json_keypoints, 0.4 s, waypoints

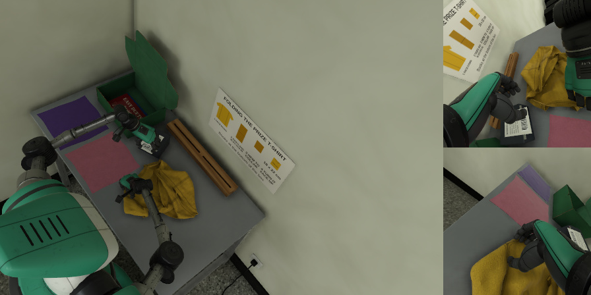R 370 261 25, 1 -5 -100, 1 100 -5, 44, tips 15 18 124, 21 76 125, 4 77 125, -13 77 122, -28 78 109. L 516 334 177, 7 1 -100, -58 82 -3, 42, tips 15 -18 125, 21 -75 126, 4 -75 125, -13 -76 122, -27 -77 109. Base. Camera 7 -356 1534, 48 30 -82, 74 -64 19
{"right": {"points": [368.9, 267.1, 145.2, 369.3, 229.2, 27.0, 370.0, 292.6, 23.7], "thumb": [14.9, 17.8, 124.1], "index": [21.0, 76.2, 125.2], "middle": [3.6, 76.6, 125.2], "ring": [-13.0, 76.8, 121.6], "little": [-27.7, 78.3, 109.4]}, "left": {"points": [507.5, 332.6, 296.9, 498.2, 359.1, 176.1, 533.9, 308.4, 178.2], "thumb": [15.2, -18.2, 124.7], "index": [20.8, -74.9, 125.6], "middle": [3.9, -75.5, 125.3], "ring": [-12.7, -75.7, 122.0], "little": [-27.1, -77.5, 109.1]}, "base": [0.0, 0.0, 0.000]}

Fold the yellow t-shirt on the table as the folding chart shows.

{"right": {"points": [368.3, 267.6, 137.2, 369.0, 230.0, 18.9, 369.7, 293.4, 15.8], "thumb": [15.1, 18.4, 124.1], "index": [21.0, 76.3, 125.2], "ring": [-12.9, 76.1, 121.6], "little": [-27.7, 78.1, 109.4]}, "left": {"points": [507.4, 332.8, 296.8, 498.1, 359.3, 176.1, 533.9, 308.5, 178.2], "thumb": [15.5, -18.6, 124.7], "index": [20.8, -75.0, 125.5], "ring": [-12.7, -75.8, 122.0], "little": [-27.1, -77.2, 109.1]}, "base": [0.0, -0.1, 0.000]}
